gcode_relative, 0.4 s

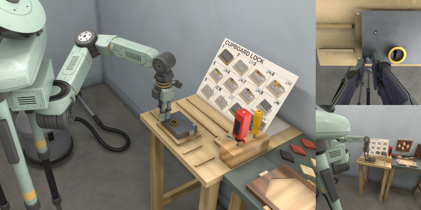R 632 105 69, 0 0 -100, 42 -91 0, 14. Base. Camera 464 -1026 932, 10 81 -58, 99 -12 0

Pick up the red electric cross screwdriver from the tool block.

G91 G1 X1.8 Y-2.1 Z5.0 A0.2 B-0.5 C0.0 S25.2
